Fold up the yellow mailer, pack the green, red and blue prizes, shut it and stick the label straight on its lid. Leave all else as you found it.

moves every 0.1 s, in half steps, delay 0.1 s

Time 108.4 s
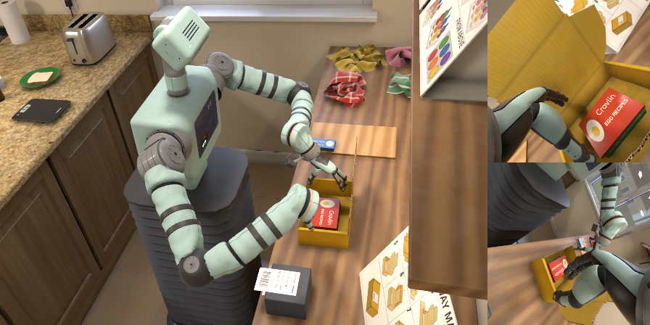C539 R517743473526597502495499600032t513517604i518562605m504561605e446723426 L537762530501600500408501538081t512513602i518409603m503408604e523726614

L515494608501542502500
L510496605500548500500
L505496600500550500500
L497496594501550502500
L495496593501550502500
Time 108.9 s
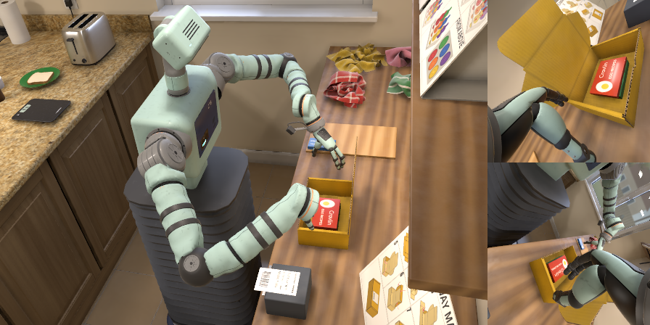C539 R517743474526597502495500600032t513517604i518562605m504561605e446723426 L541761559500600500432500573081t512513602i518409603m503408604e513716649

L494496591500552500500
L498496590500552500500
L500500591501550502500
L502504591501548502500
L507510592500550500500
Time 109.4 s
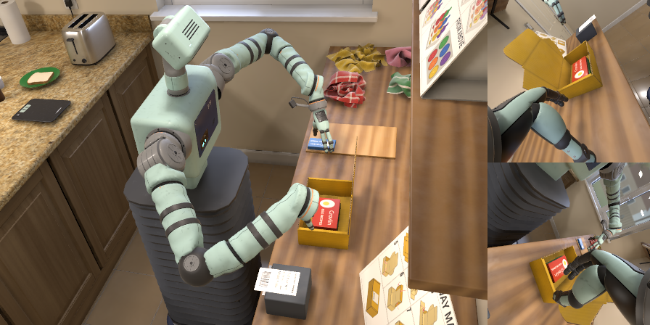C539 R517743474526597502495500600032t513517604i518562605m504561605e446723426 L540761583500600500474500597081t512513602i518409603m503408604e500700667

L513516592500552500500
L518524595500550500500
L517536584500544500500
L513550563501534502500
L506544538502522501500
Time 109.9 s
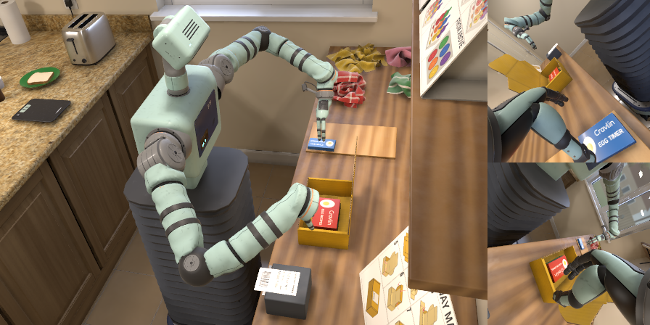C539 R517743474526597502495500600032t513517604i518562605m504561605e446723426 L543767608501600499520501598081t512513602i518409603m503408604e494700671

L502520516
hold
hold
L496496501500500500500
hold
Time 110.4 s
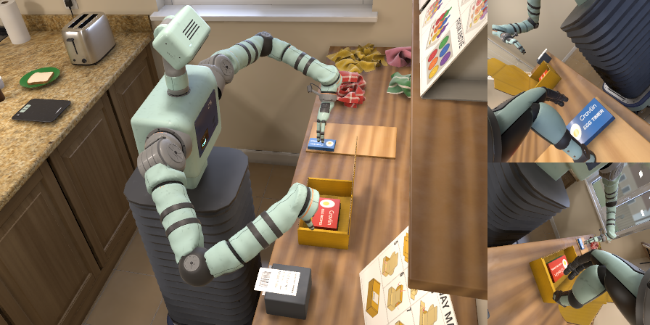C539 R517743474526597502495500600032t513517604i518562605m504561605e446723426 L545773613500600500529500596081t512513602i518409603m503408604e496705669

L497512497t500495502i499505502m500506501
L495538491t500490503
L493546491i500505502
L495538497t500498501i500503501m500506500
L498530501i500504500
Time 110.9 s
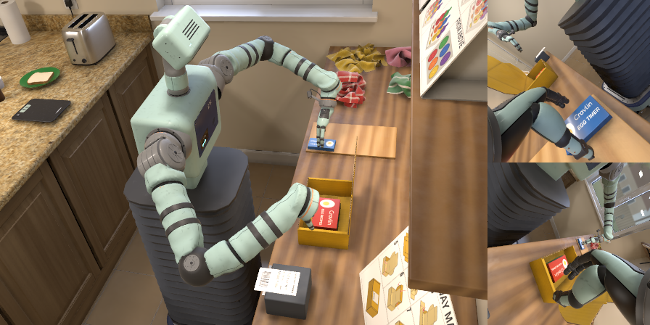C539 R517743474526597502495500600032t513517604i518562605m504561605e446723426 L544780612499600500529500596080t513506604i518413605m503413605e496709668

L498528499t500498500
L498520499t500498500i500501500
Lt500493501i500500501m500502500
L498500501t500498500i500501500m500500501
L498500501m500500501
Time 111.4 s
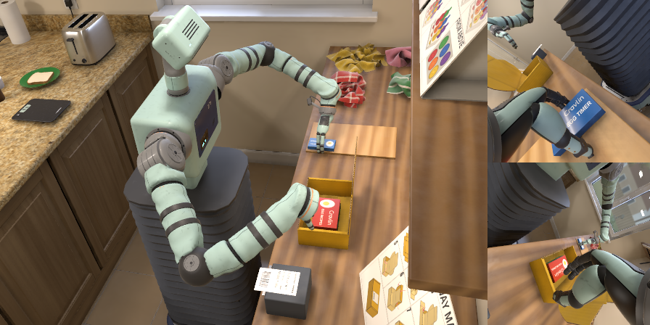C539 R517743474526597502495500600032t513517604i518562605m504561605e446723426 L544786612500600500529500596076t513505604i518416606m503418605e496713667

Lt500497500m500499500
Lt500493501i500502500m500506500
Lt500487501i500508500m500511500
Lt500485501i500512500m500503500
Li500498500m500497500
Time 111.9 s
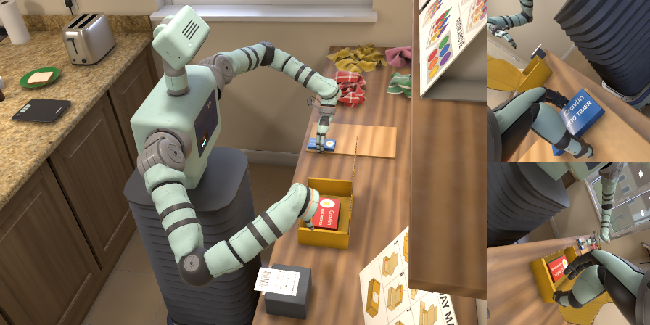C539 R517743474526597502495500600032t513517604i518562605m504561605e446723426 L544786612500600501529500596071t513504604i518420605m503421606e496713667

Lt500488500i500494500
Lt500496501i500503500m500502500
Lt501490501i500511500m500507500
Lt501484500i500515500m500509500
L498496501t501482499i500512499m500507499
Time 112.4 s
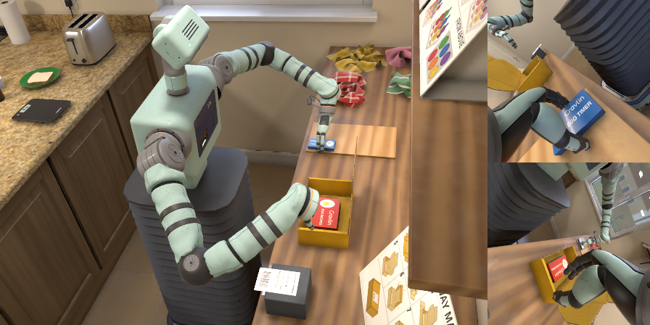C539 R517743474526597502495500600032t513517604i518562605m504561605e446723426 L544786612500600501529499596062t512497605i518425606m503421606e497713667

L499480502t501484499
L499450502t501486498i500513499m500507499
L498414499t501485498i500513499
L492400486500494500500i499513499m500506500
L485410463500480500500t501484498
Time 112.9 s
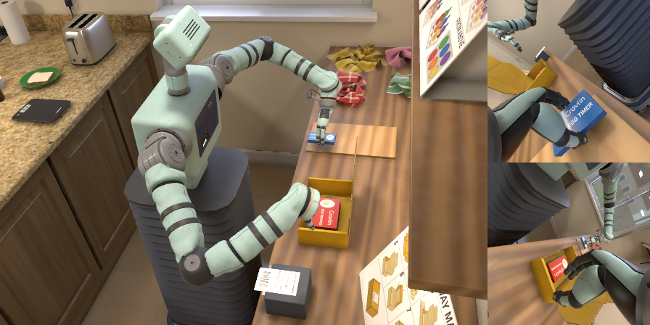C539 R518743474526597501495500600032t513517604i518562605m504561605e446723426 L544776612500600500529500596050t513491605i518429605m503428605e496707669

L485436444498470501500
L484464436498466501500
L484482434500464500500
L485490431500462500500
L487492431498462501500
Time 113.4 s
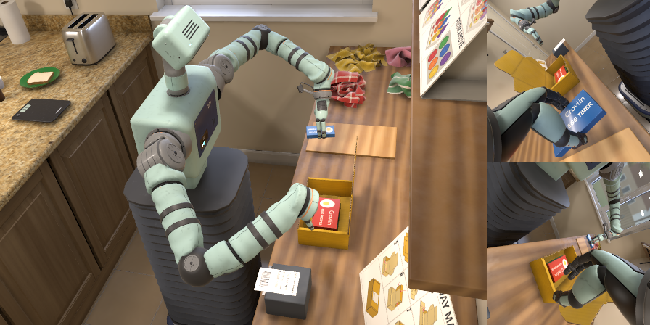C539 R517743474526597502495500600032t513517604i518562605m504561605e446723426 L541761597500600501503499600050t513491605i517429605m503428605e495698670

L492494434498464501500
L494496433498464501500
L496496435498462499500
L499496436499462498500
L501498435499462498500
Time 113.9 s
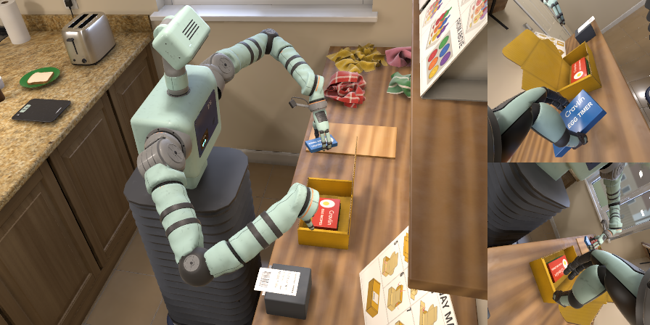C539 R517743474526597501495500600032t513517604i518562605m504561605e446723426 L539760577500600500464499593050t513491605i517429605m503428605e504703663

L503498435499462498500
L503498435500462500500
L501498435500462500500
L501498435499464498500
L498498432499464498500
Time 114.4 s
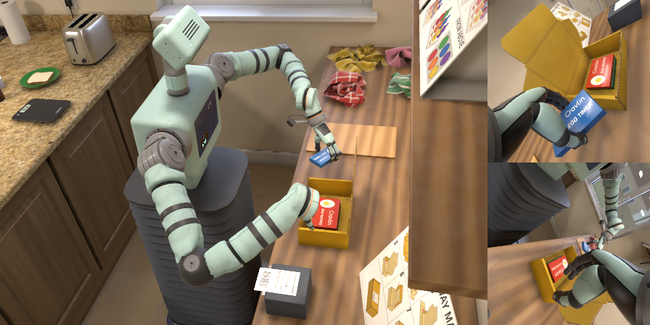C539 R517743474526597501495500600032t513517604i518562605m504561605e446723426 L540761561499600500436499576050t513491605i517429605m503428605e513712652

L494500427499462498500
L488500420499462498500
L484500413501464498500
L479500410502466499500
L477502411500468500500
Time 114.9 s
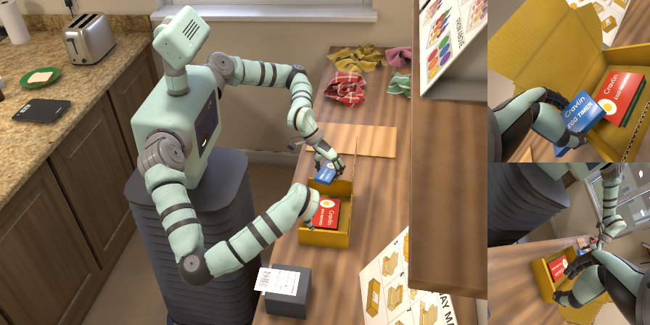C539 R517743474526597501495500600032t513517604i518562605m504561605e446723426 L539761540500600500413500549050t513491605i517429605m503428605e522722626

L479508419499470498500
L482516428499474498500t500484498i500513499
L487518452500482500500
L493508481500492500500
hold
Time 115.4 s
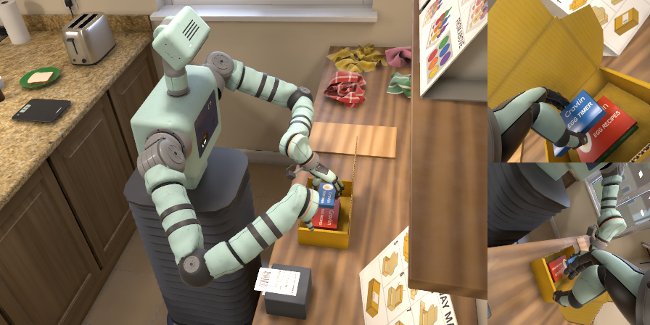C539 R517743473526597502495500600032t513517604i518562605m504561605e446723426 L535765519500600500403500525050t512491605i518429605m503428605e523727599

L499496504499500498500
hold
hold
L498526501
L499554502e490518503
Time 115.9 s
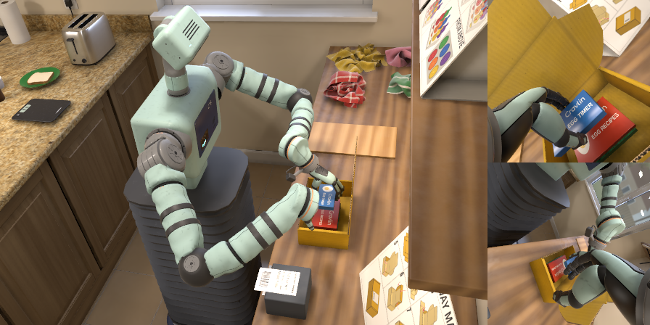C539 R517743474526597502495500600032t513517604i518562605m504561605e446723426 L535765518500600500403500524050t512491605i518429605m503428605e522727598

L499556504
L501546504
L501532502
L499518502
L497506503
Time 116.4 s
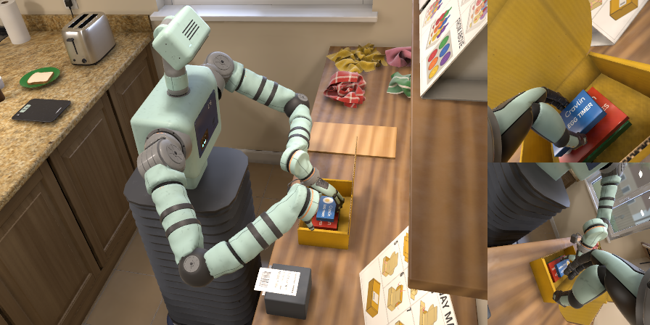C539 R517743473526597502495500600032t513517604i518562605m504561605e446723426 L535779518500600500403500524050t512491605i518429605m503428605e520732599

hold
L499498502
hold
L499498502t501488499i500509500m500503500
Lt500496500i500503500m500501500
Lt500501500i500499500m500499500
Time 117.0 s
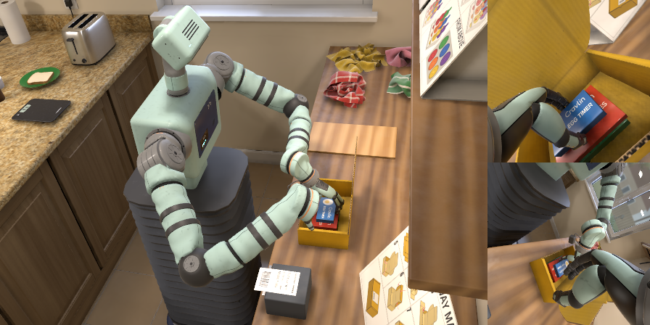C539 R517743473526597502495500600032t513517604i518562605m504561605e446723426 L535780518500600500403500524050t512491605i518429605m503428605e519733599

Lt500501500i500499500m500499500
Lt500501500i500498500m500498500
Lt500502500i500498500m500497500
Lt500506500i500495500m500493500
Lt500509500i500494500m500491500
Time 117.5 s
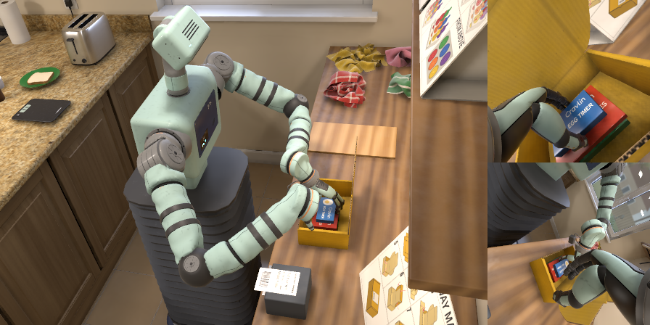C539 R517743473526597502495500600032t513517604i518562605m504561605e446723426 L535780518500600500403500524055t512494605i518426605m503426605e519733599

Lt501509499m500491500
Lt501504500m500495500
R501494504498496501500 L499490502t501500500m500501500
R522476513498480499500 L495450504500502500500m500501500
R543460521499464498500 L494412510500506500500t500494500i500503500m500502500e522464506
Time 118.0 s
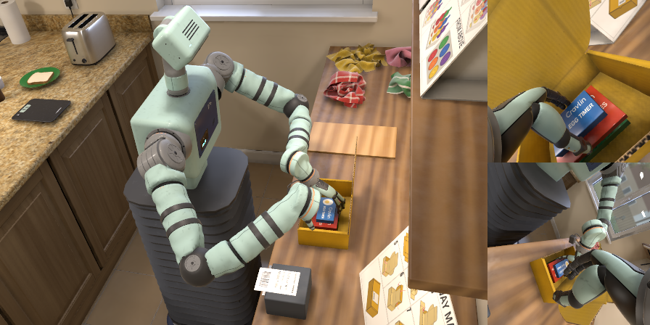C539 R518743474526597502491500600032t513517604i518562605m504561605e446722426 L535778518500600500403500525070t513502605i518421606m503418605e520732599

R554460524499456496500 L499410527502522499500t500499500i500499500m500502500
R558466523496454493500 L504426545505542496500t500501500i500499500
R559476519492456488500 L507444554507552494500
R558484513489458482500 L506458559507554494500
R557490509488460480500 L506462559507556494500
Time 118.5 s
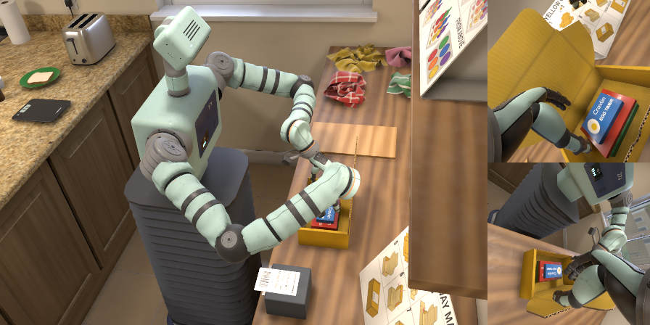C539 R535735479530595510452506587032t513517604i518562605m504561605e468714435 L536759528504600503416502555068t513501605i518420606m503420605e525722611

R554494508490464480500 L505464557507556496500
R532496504494478487500 L508466552507556496500
R509498502 L509466547505556495500
R498498501498500499500 L507468542502556493500
L508470537502558493500
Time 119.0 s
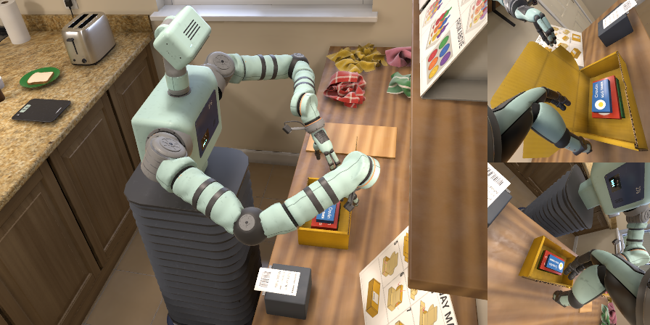C539 R544734481537592513435516574032t513517604i518562605m504562605e479710443 L538750542512599504456501590068t513501605i518420606m503420605e524712633

L511470532501558496500
L514472529501556496500
L515474525500556494500
L512474522498556494500
R498498499 L514476519498556494500
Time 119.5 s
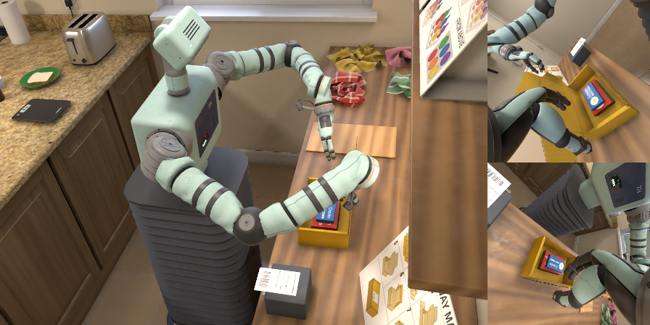C539 R544734481537592512435517574032t513517604i518562605m504562605e479710443 L542743550518598497509502600068t513501605i518420606m503420605e520705644

L516476519498556494500
L514476515500556494500
L516478512500556492500
L521480509499554490500
L526480503501554489500
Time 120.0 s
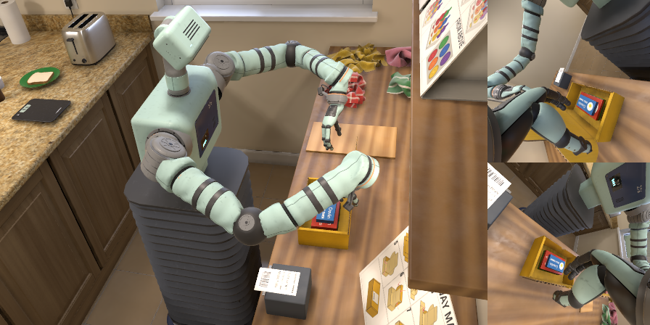C539 R544734480537592512435517574032t513517604i518562605m504562605e479710443 L547737554520597485559501581068t513501605i518420606m503420605e521704642

L530482496500554485500
L537486485499552482500
L548490472502550477500
L551494465501546475500
L531496477502528483500
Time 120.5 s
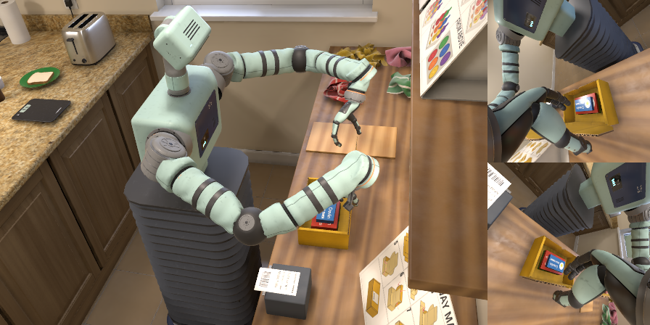C539 R544734480537592512435517574032t513517604i518562605m504562605e479710443 L558734549525593473590488542068t513501605i518420606m503420605e527702628

L508496492
hold
hold
hold
hold
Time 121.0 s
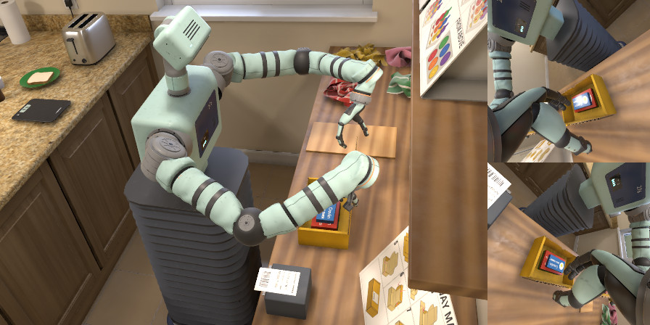C539 R544734480537592512435517574032t513517604i518562605m504562605e479710443 L561734547527592472592483534068t513501605i518420606m503420605e529701622

L499498498
hold
hold
L496498501
hold
hold
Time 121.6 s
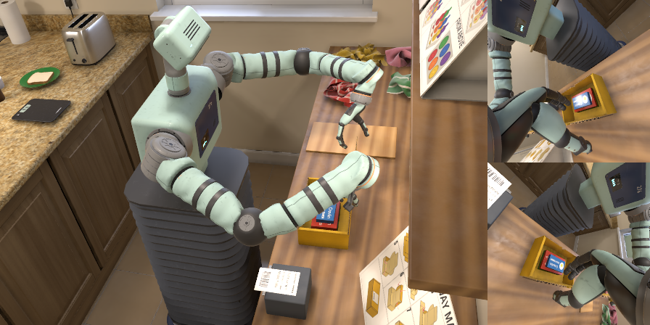C539 R544734480537592512435517574032t513517604i518562605m504562605e479710443 L561734547527592472592483535068t513501605i518420606m503420605e529701622

R498500501t500502500i500499500m500499500 L498500501t500495500i500505500m500506500
R500504500t500507499i500496499m500497499 L500504500501500502500t500490500i500510500m500511500
R500506500501500502500t500502500i500499500m500499500 L500506500t500489500i500511500m500512500
R500506500t500507499i500496499m500498499 L500506500t500489500i500511500m500512500
R500506500t500499500i500501500m499500500 L500506500501500502500t500490500i500511500m500511500
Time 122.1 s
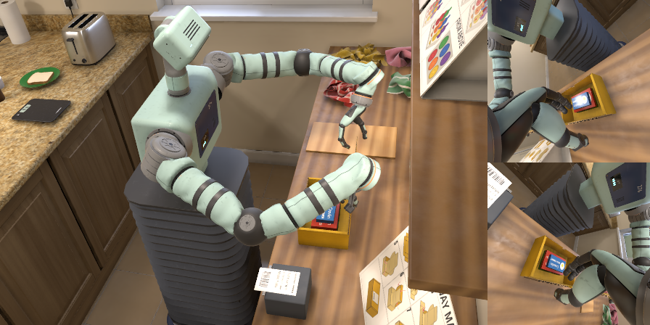C539 R545736480536592512435516574026t513521604i517559605m504560605e479711444 L562736547526592472592484535046t513490605i518432606m503432605e529702621

R499506498501500502500t500504500i500497500m500498500 L498506501t500491500i500505500m500505500
R499504498t500496501i500501501m500500501 L498506499501500502500t500497500i500505500m500504500
R500506500 L498508499t500497500
R498516501 L498516501t500498499i500504499
R496526501 L498524501t500492498i500506498m500504499
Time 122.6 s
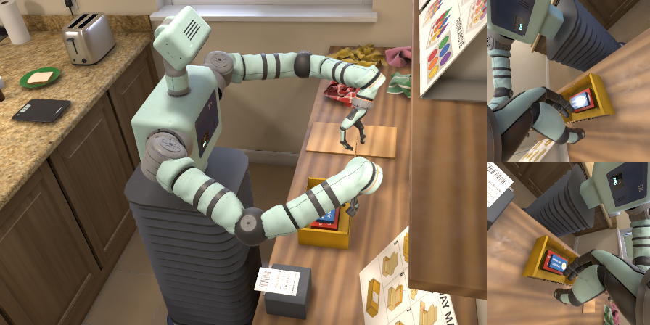C539 R545738480535593512435515574027t513520604i517559605m504559605e479712444 L562738547525593473593485534031t513483605i518440606m503440605e529703620

R497530503 L496530501t500499500i500501500m500501500
R496528501 L496528501i500498500
R496516501500502500500 L497516503i500497501
Lt500501500
R498496501500500500500 L498498501
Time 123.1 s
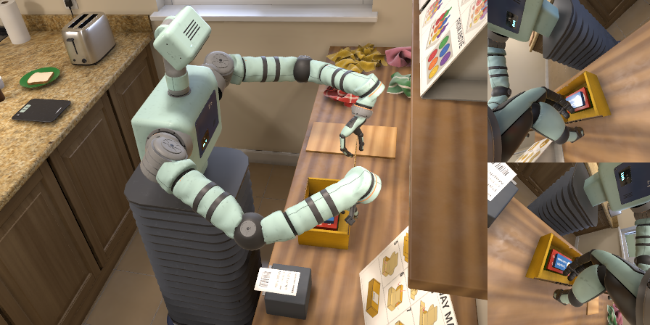C539 R545745480535593512435515575028t513519604i517559605m504559606e478717445 L562745547525593473593485534028t513481605i518440605m503441605e528708620

hold
hold
Rt500503500i500497500m500497500 Lt500497500i500503500m500503500
Rt500505500i500495500m500494500 Lt500495500i500505500m500505500
Rt500505500i500494500 Li500505500m500505500
Rt500505500i500494500m500494500 Lt500496500i500505500m500505500
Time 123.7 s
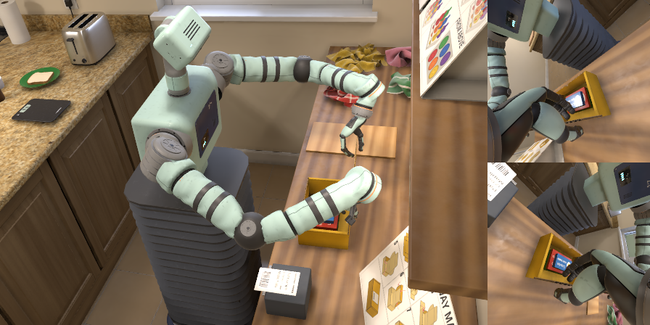C539 R545745480535593512435515575021t513522604i517556605m504556606e478717445 L562745547525593473593485534022t513478604i518444605m503444605e528708620

Rt500504500i500494500m500494500 Lt500496500i500505500m500505500
Rt499504500i500494500m500494500 Li500505500m500505500
Rt499504500i500494500m500494500 Lt500496500i500506500m500505500
Ri500494500m500499499 Lt500496500i500506500m500506500
Rt500500499i500494500 Lt500501500i500506500m500500499
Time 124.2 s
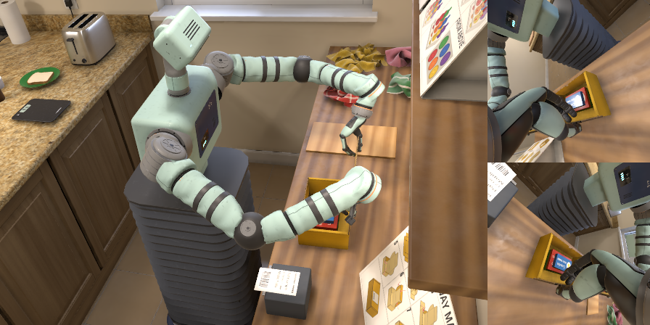C539 R545745480535593513435515575009t512527605i517547606m504549607e478717445 L562745547525593473593485534010t513474605i518451606m503450606e528708620

Rt501511496i500493497m500494497 Li500506500
Rt502519493i499489494m500491497 Lt501489496i499506497m501506497
Rt502516495i499493496m500492498 Lt502478492i499512494m501510497
R494498502t503517494i499493496m500491496 L494496502t503471487i499515490m501512495
R487496504501500502500t503519492i500492495m501491495 L486496502501500502500t503474488i499513492m500512494
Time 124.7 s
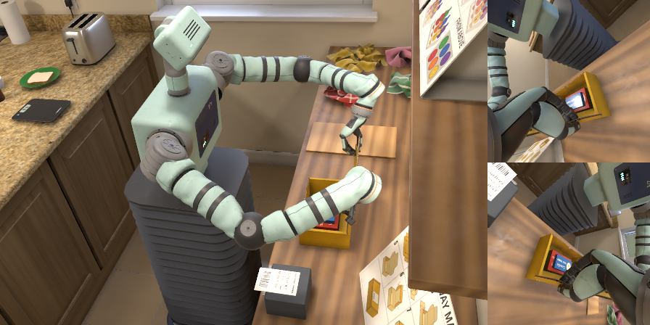C539 R545745480535593513435515574002t512530604i517541604m503548606e478717445 L562745547525593473593485534001t513470603i518459604m504452605e528708620

R477496508501500504500t503521491i500490495m501490495 L476496503501500504500m500512494
R475498513501500504500t504523489i499488494m501489495 L471496502499500504500
R475498515503502503500t503524489i498488494m500489495 L473496499499498504500
R481498516505508505500t503525488m500489495 L478496496498492507500m501510495
R487498514507514504500i498487493 L481498493496484509500
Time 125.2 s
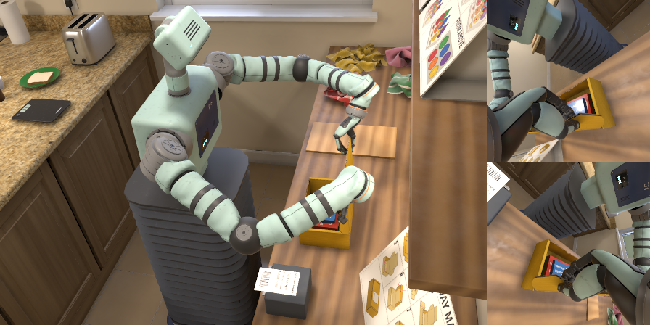C539 R540745482532594513436511576000t513531603i517540603m503545605e475718443 L556745547522594473593489535000t513469603i517459603m503455604e528709623

R489498513507518504500t503526487m501493496e490520503 L483498492496480507500
R489498513508520506500i500485492 L486498494496478507500i499514493m500506497
R491498513510522506500 L488496495494478510500
R495498512510522506500 L490498494494478510500
R496498509508524506500 L490496494494476510500
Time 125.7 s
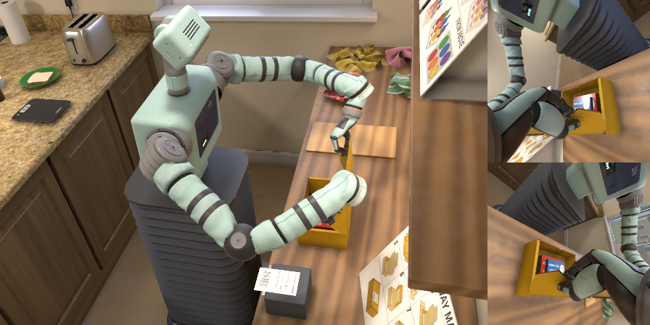C539 R537746485530594514450503587000t514532603i517541604m503542604e472722441 L553746546519594473585498553000t515468603i518458604m504457604e526711627

R496498509508524506500t501525488i499484491m501495498 L490498494494476510500
R494498510510524506500 L492498494496476509500
R494498510510524506500 L492498494496476509500
R496498509508522506500 L494498493494478510500t500478489i498516491m500506496
R498498509508522508500 L494498493496478509500
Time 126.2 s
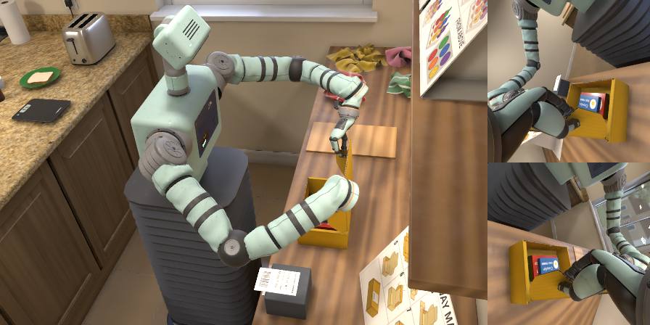C539 R536746487528595515473493596000t513532603i517542604m503543604e467726440 L551746545516595474569508572000t515467603i518458604m504457604e524714632

R501498510508524508500 L494498493496476509500
R499498511508524508500 L496498493497476511500
R498500509508524508500 L496498495497476511500
R498500509508524508500 L494498493496476509500
R500498508506524507500 L496498493496476509500
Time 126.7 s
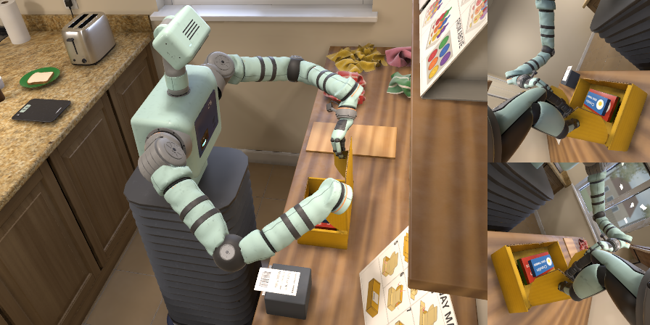C539 R536746488524596516494485599000t513533603i517542604m503543604e465728439 L551746543513596475552515584000t514467603i517458604m504457604e522715634

R500498508506524507500 L496496495497476511500
R500500508508524508500 L496498495499476511500
R500500508508524508500t501524488i499483490 L496498493498476509500
R501498510507524509500 L496498493498478509500
R503498510507524509500 L498498492499478511500
